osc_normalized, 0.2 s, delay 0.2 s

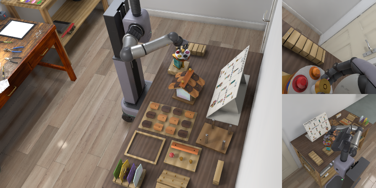R 411 -123 194, 0 -1 -100, 42 91 -1, 19, tips 11 23 104, 21 55 105, 5 55 105, -8 34 49. Base. Camera 864 -1493 1527, -33 54 -77, 92 37 -13

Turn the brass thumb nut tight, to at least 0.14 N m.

[0.001, 0.000, 0.002, -0.001, -0.008, -0.556, 0.90, 0.006, -0.003, -0.005, 0.000, 0.000, 0.000, 0.000, 0.000, 0.000, 0.000, 0.008, -0.006, 0.000, 0.000, 0.000]
